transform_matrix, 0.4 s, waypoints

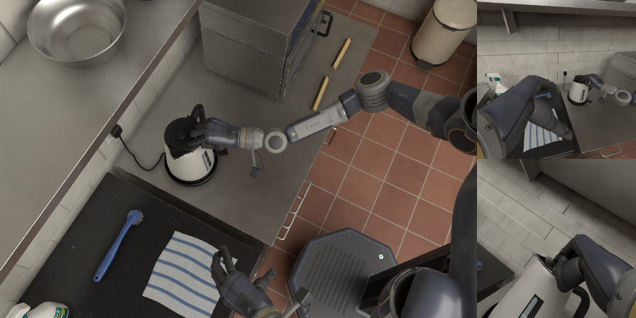R 696 13 226, 73 30 -61, 57 23 79, 0, tips 21 44 80, 17 52 126, 6 43 74, -10 40 67, -22 39 60. L 394 267 410, 22 -63 -75, -98 -11 -19, 96, tips 15 12 123, 21 -106 124, 4 -106 125, -13 -107 122, -28 -104 102. Camera 342 396 1331, 18 -34 -92, -88 -47 0
right matrix: -0.379 0.565 0.733 0.696 0.925 0.233 0.300 0.013 -0.001 0.792 -0.611 0.226; gripper: 0.000; thumb: 0.021 0.044 0.080; index: 0.017 0.052 0.126; middle: 0.006 0.043 0.074; ring: -0.010 0.040 0.067; little: -0.022 0.039 0.060
left matrix: -0.031 -0.976 0.217 0.394 -0.772 -0.115 -0.625 0.267 0.635 -0.186 -0.750 0.410; gripper: 0.096; thumb: 0.015 0.012 0.123; index: 0.021 -0.106 0.124; middle: 0.004 -0.106 0.125; ring: -0.013 -0.107 0.122; little: -0.028 -0.104 0.102

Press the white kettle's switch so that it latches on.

right matrix: -0.349 0.581 0.735 0.659 0.937 0.219 0.272 -0.031 -0.003 0.784 -0.621 0.245; index: 0.017 0.047 0.125
left matrix: -0.029 -0.976 0.215 0.395 -0.771 -0.115 -0.626 0.267 0.636 -0.183 -0.750 0.410
